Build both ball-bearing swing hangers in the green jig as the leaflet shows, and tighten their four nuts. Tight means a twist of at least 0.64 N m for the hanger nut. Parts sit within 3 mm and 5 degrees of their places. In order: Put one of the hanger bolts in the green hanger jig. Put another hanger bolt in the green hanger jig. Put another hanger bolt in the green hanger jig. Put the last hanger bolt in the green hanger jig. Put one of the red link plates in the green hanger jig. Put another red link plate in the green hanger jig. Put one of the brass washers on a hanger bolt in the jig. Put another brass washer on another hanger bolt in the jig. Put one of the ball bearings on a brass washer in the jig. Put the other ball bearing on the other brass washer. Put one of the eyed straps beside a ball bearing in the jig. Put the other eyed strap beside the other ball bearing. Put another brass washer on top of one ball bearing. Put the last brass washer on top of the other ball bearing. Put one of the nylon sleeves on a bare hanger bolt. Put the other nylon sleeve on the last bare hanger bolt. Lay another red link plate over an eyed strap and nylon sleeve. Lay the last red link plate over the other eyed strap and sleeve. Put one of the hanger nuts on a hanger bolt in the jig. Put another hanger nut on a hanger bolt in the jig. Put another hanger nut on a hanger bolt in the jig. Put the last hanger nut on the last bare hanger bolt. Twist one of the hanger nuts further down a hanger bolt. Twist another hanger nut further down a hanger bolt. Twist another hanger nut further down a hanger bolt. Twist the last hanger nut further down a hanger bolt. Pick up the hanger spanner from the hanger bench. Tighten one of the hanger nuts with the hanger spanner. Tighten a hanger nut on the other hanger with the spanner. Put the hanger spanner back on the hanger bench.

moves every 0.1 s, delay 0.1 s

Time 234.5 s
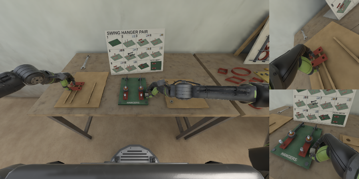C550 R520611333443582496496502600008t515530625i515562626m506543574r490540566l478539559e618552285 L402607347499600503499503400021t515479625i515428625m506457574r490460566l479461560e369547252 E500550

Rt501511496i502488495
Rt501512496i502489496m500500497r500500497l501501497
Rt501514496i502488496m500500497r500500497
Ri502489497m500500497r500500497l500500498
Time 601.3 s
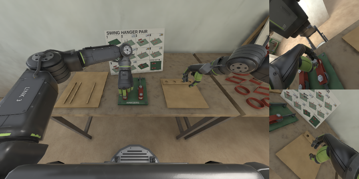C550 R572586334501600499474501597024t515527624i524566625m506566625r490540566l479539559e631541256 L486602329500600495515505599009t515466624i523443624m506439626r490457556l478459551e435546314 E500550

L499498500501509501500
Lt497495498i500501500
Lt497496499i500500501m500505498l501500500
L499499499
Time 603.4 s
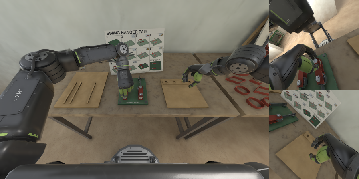C550 R572586334501600499474501597024t515527624i524566625m506566625r490540566l479539559e631540256 L486602329501600496465504594022t515472624i524434625m506434625r490459564l479461559e419545310 E500550

L500499497500452500500r500501501e457493480
L500499498500451499500r500501501
L500499498500451499500
L499499497501452499500e467483475
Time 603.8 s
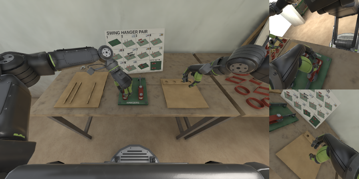C550 R572586334501600499474501597024t515527624i524566625m506566625r490540566l479539559e631541256 L486602329503600498411503546022t515472624i524434625m506434625r490460566l478461560e402542301 E500550

L500499497501455499500
L501498498500461499500e489470484
L501499498500465500500
L501499498501470500500e513454492
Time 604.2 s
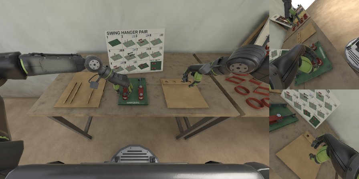C550 R572586334501600499474501597024t515527624i524566625m506566625r490540566l479539559e632541256 L486602329503600500401503484022t515472624i524434625m506434625r490460566l479461560e396529294 E500550

L501499498500476499500
L499499498500479499500e515472496
L499499498500480500500e504493499
L499499498500480500500e494512502
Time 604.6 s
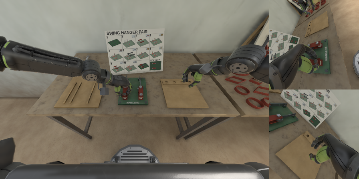C550 R572586334501600499474501597024t515527624i524566625m506566625r490540566l479539559e631541256 L486602328502600502415503448022t515472624i524434625m506434625r490460566l479461560e401517293 E500550

L499499500500474500500
L500499501500468500500
L501498500501464500500
L501499499501458500500
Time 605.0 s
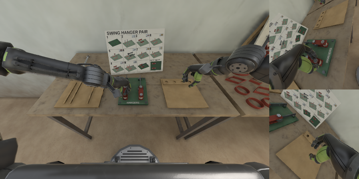C550 R572586334501600499474501597024t515527624i524566625m506566625r490540566l479539559e632541256 L487602328501600503446503416022t515472624i524434625m506434625r490460566l479461560e402524296 E500550

L501499500500454499500e538498522
L501499500500452500500
L501499500500451501500
L501500500500452501500e551499518
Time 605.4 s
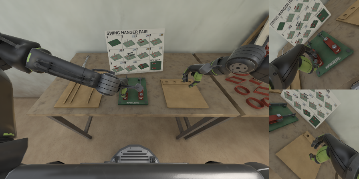C550 R572586334501600499474501597024t515527624i524566625m506566625r490540566l479539559e631541256 L487602329499600504514504401022t515472624i524434625m506434625r490460566l479461560e420523306 E500550

L500499500500452500500
L499499500500452500500
L499500499499456501500
L499500499499474501500
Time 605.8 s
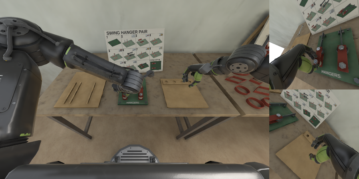C550 R572586334501600499474501597024t515527624i524566625m506566625r490540566l479539559e631541256 L487601329497600503569504428022t515472624i524434625m506434625r490460566l479461560e436526311 E500550

hold
L499499498500499500500
hold
hold
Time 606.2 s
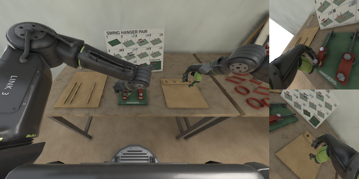C550 R572585334501600499474501597024t515527624i524566625m506566625r490540566l479539559e631540256 L487601329496600502579504439022t515472624i524434625m506434625r490460566l479461560e438527311 E500550

L499501499
L499502499t500496500i500505500m500505500e502498500
hold
Lt500496500i500505500m500505500
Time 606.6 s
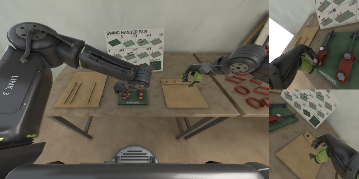C550 R572586334501600499474501597024t515527624i524566625m506566625r490540566l479539559e631541256 L487603329496600502579504439017t515469624i524438626m506437625r490460566l479461560e439527311 E500550

Lt500496500i500503500m500501500
Lt500498499i500501499m500502499
Lt500494498i499503499m500503498r500500497l500500498
L499499499500503500500m500504498l501500497
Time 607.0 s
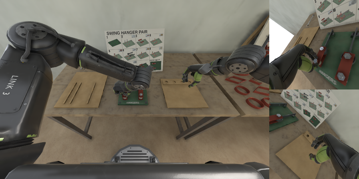C550 R572586334501600499474501597024t515527624i524566625m506566625r490540566l479539559e631541256 L487603329496600502579504439013t515467624i524440625m506438625r490460565l478461559e439527311 E500550

L499499499500520500500t501494498i499504499m500505498r500500497
L499499498500538500500r500500497l501499497
L498499497500546500500t500495499i500503499r500500497e465491490
L498499498500548499500l500500498
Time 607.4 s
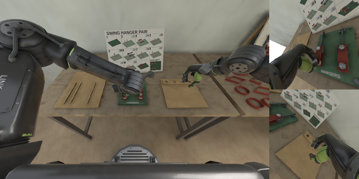C550 R572586334501600499474501597024t515527624i524566625m506566625r490540566l479539559e631540256 L487602329498600503534504406010t517466623i523441625m507439625r490460561l479460555e429524309 E500550

L499499498500548499500t498495499r500500497l500500498e453497484
L498499498500548500500l500500498
L498499498500549500500e452503477
L498499498500547499500r500499498l500499498
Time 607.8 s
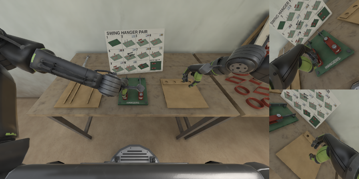C550 R572586334501600499474501597024t515527624i524566625m506566625r490540566l479539559e631541256 L487603328500600503472503404010t516466624i523441625m507439625r490460559l479460553e409524301 E500550

L498499498500544499500e467499478
L498500499500539500500
L498500499500534499500r500499499l500499499e496482488
L498499499499527499500
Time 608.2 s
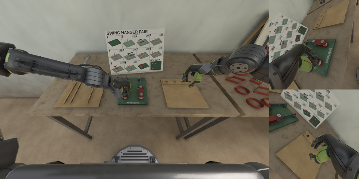C550 R572586334501600499474501597024t515527624i524566625m506566625r490540566l479539559e631541256 L487603328502600502419503441010t516466624i523441625m507439625r490459557l478459551e400520293 E500550

L498499500499521500500e505488497
L499499501500520500500r499498499e494510501
L498499501501520499500e484529503
L498499500500524500500e480546505
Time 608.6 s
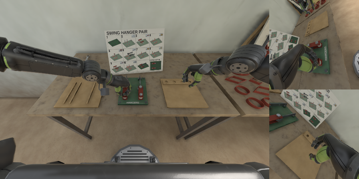C550 R572586334501600499474501597024t515527624i524566625m506566625r490540566l479539559e631541256 L486603329503600502407503464010t516466624i523442625m507439625r490457556l478458551e398523293 E500550

L498499500500529500500e485554507
L498499500500533500500e494551509
L497499500500538500500
L498499500500544500500
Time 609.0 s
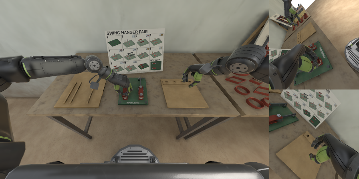C550 R572586334501600499474501597024t515527624i524566625m506566625r490540566l479539559e632541256 L486603329503600499402503520010t516466624i523441625m507439625r490457556l478458551e396543298 E500550

L499499500500547499500
L499499500500549499500e537509524
L499499501500549500500t498495498i500501500
L500499501501548501500
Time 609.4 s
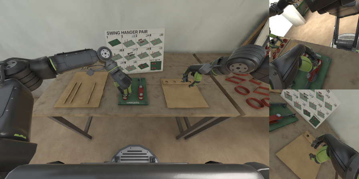C550 R572586334501600499474501597024t515527624i524566625m506566625r490540566l479539559e631541256 L486602329503600496440505580010t516466624i524441625m507439625r490457556l478458551e411549307 E500550

L500499500501548501500e546497518
L500499500501549501500e547492515
L500498501501548501500
L500499501501548501500e541493508
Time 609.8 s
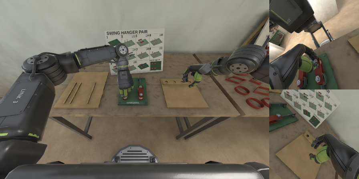C550 R572586334501600499474501597024t515527624i524566625m506566625r490540566l479539559e631541256 L486602329501600495500505600010t515465623i524442625m507439625r490457556l478458551e430548314 E500550

L499500500500534501500e529488504
L499500500
L498500499501503501500t498497500m499503500r500500501l501501501
hold
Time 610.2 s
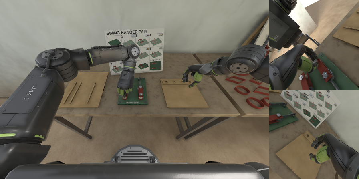C550 R572586334501600499474501597024t515527624i524566625m506566625r490540566l479539559e631541256 L486602330499600495530505595009t515465623i524442625m506440624r490457556l478458551e437544315 E500550

Lm500502500r500501502
Lt500498499m500501499r500501500
Lt501500499i500499500m501499499r500500499l500499499
Lt500503499i500497500m500497499
Lt500504500i500495500m500496500
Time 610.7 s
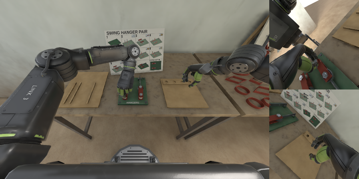C550 R572586334501600499474501597024t515527624i524566625m506566625r490540566l479539559e631541256 L486602330499600496530505595011t515466623i524441625m506439624r490458556l478458551e437544315 E500550

hold
Li500496500l500500501
L499498499500486500500t500502501m500499501r500501504l500500503
L498497499501466500500t500502501i500498501m500499501l501502505
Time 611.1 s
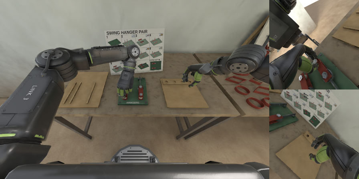C550 R572586334501600499474501597024t515527624i524566625m506566625r490540566l479539559e631541256 L486602330499600496515504599019t515470624i524436625m506435625r490458558l478458553e435545314 E500550

L497497499501455499500t500502501i500498501r500502507l500501503e465501494
L497497498500452499500m500499500r500501505l501503504
L498498497500451499500r500501505l500501504e457499487
L499499497500451499500t500501500r500500502l501501503
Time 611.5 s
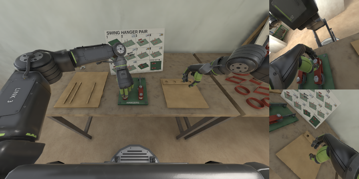C550 R572585334501600499474501597024t515527624i524566625m506566625r490540566l479539559e631541256 L486602329502600497446504584022t515472625i524434626m506434625r490460565l478461558e418545310 E500550

L500499498500451500500r500500502e456495479
L500498498500451500500l500500501
L500498498501452499500l500500501e464486476
L500499497501452499500
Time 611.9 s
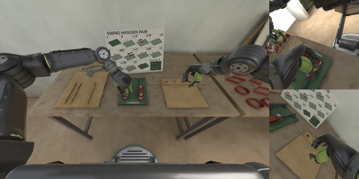C550 R572586334501600499474501597024t515527624i524566625m506566625r490540566l479539559e631541256 L486602329502600498406503535023t515472624i524434626m506434625r490460566l478461559e401541301 E500550

L500499497501456499500
L500499498501461499500e490470484
L501499499501465499500e504457489
L501498499500471499500
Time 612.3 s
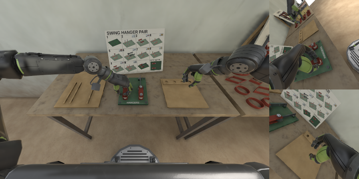C550 R572586334501600499474501597024t515527624i524566625m506566625r490540566l479539559e632541256 L486602329503600501403503476023t515472624i524434626m506434625r490460566l478461560e397528294 E500550

L501498498500476499500
L500499498500479500500e512477497
L499499498500480500500e501499500
L499500499500478500500e492515503
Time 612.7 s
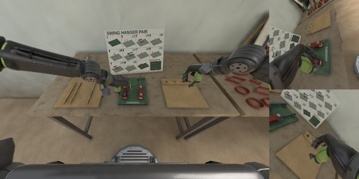C550 R572586334501600499474501597024t515527624i524566625m506566625r490540566l479539559e631541256 L486602328502600502418503442023t515472624i524434626m506434625r490460566l478461560e400519293 E500550

L499499499500472500500
L500499500500467500500
L502498500501462499500
L502499500501457500500e530502522
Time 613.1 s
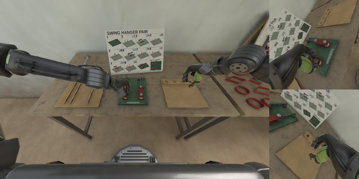C550 R572586334501600499474501597024t515527624i524566625m506566625r490540566l479539559e632541256 L487602328501600503451503413023t515472624i524434626m506434625r490460566l478461560e402525297 E500550

L501499500500453500500
L501499500500452500500e549495523
L501500499500452500500
L500499500500452501500e550500517
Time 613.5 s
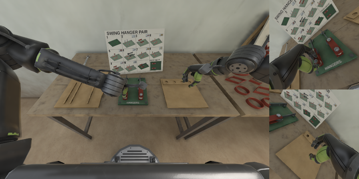C550 R572586334501600499474501597024t515527624i524566625m506566625r490540566l479539559e631541256 L487602329500600504519504402023t515472624i524434626m506434625r490460566l478461560e421524307 E500550

L499499500499451501500
L499499500499451500500e541507510
L500500499499461500500
L500500498500481501500
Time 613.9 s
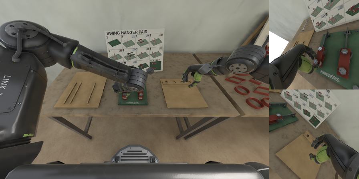C550 R572586334501600499474501597024t515527624i524566625m506566625r490540566l479539559e631541256 L488602329497600502578504438023t515472624i524434626m506434625r490460566l478461560e437527311 E500550

L499499498500494501500
hold
hold
L499500499500505500500
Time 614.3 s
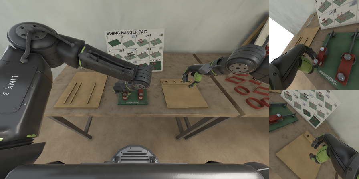C550 R572586334501600499474501597024t515527624i524566625m506566625r490540566l479539559e631541256 L487602329496600502580505440023t515472624i524434626m506434625r490460566l478461560e438527311 E500550

L499500499500511500500
L499499499500516500500
L499499499500519500500
L498499498500522500500
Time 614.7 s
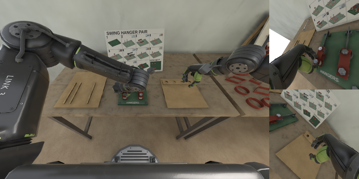C550 R572586334501600499474501597024t515527624i524566625m506566625r490540566l479539559e631541256 L487602329496600503565505424023t515472624i524434626m506434625r490460566l478461560e434526311 E500550

L499499498500524500500
L499500498500522499500e483494494
L499500499500518499500
L499500499500513500500
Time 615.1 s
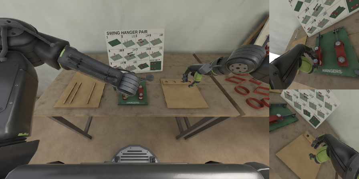C550 R572586334501600499474501597024t515527624i524566625m506566625r490540566l479539559e631541256 L487602329498600504537504407023t515472624i524434626m506434625r490460566l478461560e427524308 E500550

L499501499500508500500t500495500i500506500m500505500
L499500499500504500500
Lt500495500m500505500
Lt501496499i500502499m500501499r500500499l500500499
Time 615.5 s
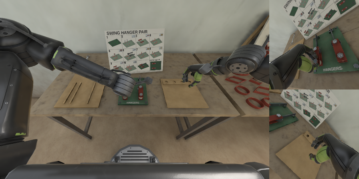C550 R572586334501600499474501597024t515527624i524566625m506566625r490540566l479539559e631541256 L487602329498600504529504404014t515468624i524439626m506438626r490460566l478461560e425524308 E500550

L499500499500503500500t501494498i499503498m500502498r500500497l501500497
L499500498500519499500t501496499i500502499
L498499498500536499500t500495499i500504499m500504499r500500497
L497499498500543500500r500500497l500500498e456501481
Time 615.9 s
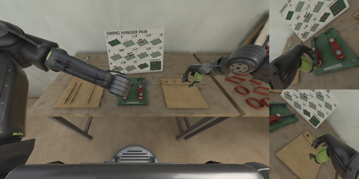C550 R572586334501600499474501597024t515527624i524566625m506566625r490540566l479539559e631541256 L487603328499600503502503400011t516466624i524440625m506438625r490460563l479461557e416525305 E500550

L498499498500544500500l500500498
L498499498500546500500t499495499m500504499r500500497l500499498e461501477
L498500499500544500500r500500497l501499498
L498499499500536499500t498496499r500499498e485491484
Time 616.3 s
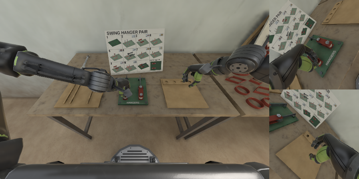C550 R572586334501600499474501597024t515527624i524566625m506566625r490540566l479539559e631541256 L487603328500600503439503421010t516465624i524441625m506439625r490460560l479460554e401525296 E500550

L498499499500528499500m500503499r500499498l500499498e497483489
L499499499499525499500t498497499i499501500
L499499500499523500500t498499499m500502499r499499500
L498499501501521500500i499500500l500500501e498503500
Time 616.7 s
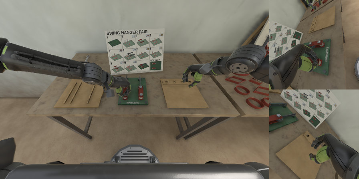C550 R572586334501600499474501597024t515527624i524566625m506566625r490540566l479539559e631541256 L486603329502600501412503453011t515466624i523441625m506438625r490459558l478459552e402517293 E500550

L498499500501520500500r500499502e485526502
L498499499500519499500t499497499m500503499l500501502
L498499500500520499500r500500501e486538504
L498499500500527500500e491547508
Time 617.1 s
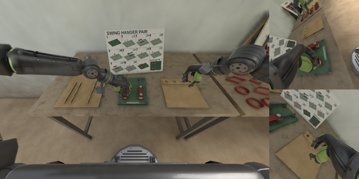C550 R572586334501600499474501597024t515527624i524566625m506566625r490540566l479539559e632541256 L487602329503600501403504477011t515466624i523441625m506439625r490458560l478460554e396530294 E500550

L498499500500536501500t498497499
L498499500500542500500t498496499i500502500m500504499r500500499l501499499
L499499500500544499500t498495499
L499499500500545499500r500499498
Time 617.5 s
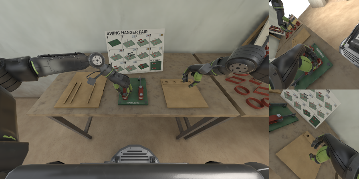C550 R572586334501600499474501597024t515527624i524566625m506566625r490540566l479539559e631541256 L486602329503600498406504535010t515466624i523441625m506439625r490458560l479459554e400545301 E500550

L499499501501545500500i500502499m500505498l500500499e535509522
L499500501501545500500t499496499m500504498
L500500501500546501500t499498500i500501500m500503499e543500519
L500500500500546501500i500499500r500501501l500500501e545496517
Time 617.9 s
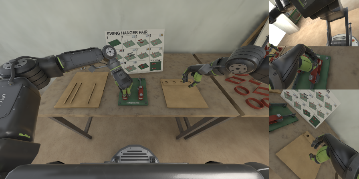C550 R572586334501600499474501597024t515527624i524566625m506566625r490540566l479539559e631541256 L486602329503600496458505590009t514465624i523442625m507439625r490458558l478459553e417548310 E500550

L500500501501545501500t499499500m500502500r500501502l501500502e543494513
L500500501501545501500i500500499m500501500r500501503l501501503
L500500500501545501500t500500499r500501503e538494507
L500501500501534501500i500500501l500501502
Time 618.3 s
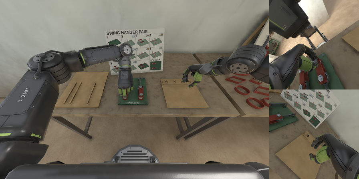C550 R572586334501600499474501597024t515527624i524566625m506566625r490540566l479539559e631540256 L487602329500600495521505598010t515466624i523442624m507440625r490459562l479460556e433546314 E500550

L499500500501517501500i500500501r500500502
L498500500501505501500t499497499i500501500m500502499r500500501l500500501
Lt499495499i500503499r500500499l500499500
Lt499496499i500502499l500499499
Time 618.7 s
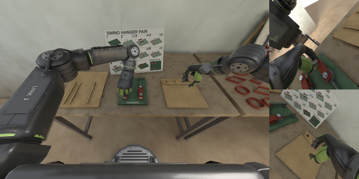C550 R572585334501600499474501597024t515527624i524566625m506566625r490540566l479539559e631540256 L486602330499600495530505595010t515466624i524442625m506440625r490459562l478460557e436545315 E500550

Lt500499500i500501500m500501500r500500499l500500499
L499500499t500501500i500499500m500501500r500500501l500501500
Lt500503500i500497500m500498500
Lt500505500i500495500m500495500
Li500495500
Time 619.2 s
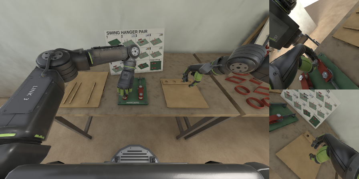C550 R572585334501600499474501597024t515527624i524566625m506566625r490540566l479539559e631540256 L486602330499600495530505595014t515468624i524440625m506438625r490459563l478461556e436545315 E500550

Lt500502500
Li500496500r500500501l501500501
Lt500501500m500499500r500500502l501500502
L499498499501489500500
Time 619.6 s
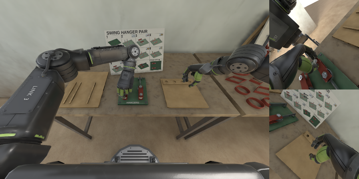C550 R572585334501600499474501597024t515527624i524566625m506566625r490540566l479539559e631541256 L486602330499600496528504596021t515471624i524434625m507434625r490459564l479461558e436545315 E500550

L498497499501470500500r500500502l500500502
L497497498500457500500e467502494
L497499498500452500500
L498499498500451499500e457498487
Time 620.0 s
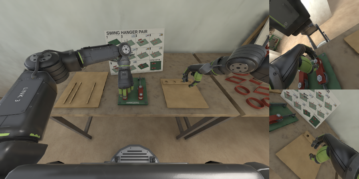C550 R572586334501600499474501597024t515527624i524566625m506566625r490540566l479539559e631541256 L486602329500600496465503594022t515472624i524434625m507434625r490459565l478461559e424547312 E500550

L499499497500452499500
L500498497500451499500e456495480
L500498497500451499500
L499499497500452499500
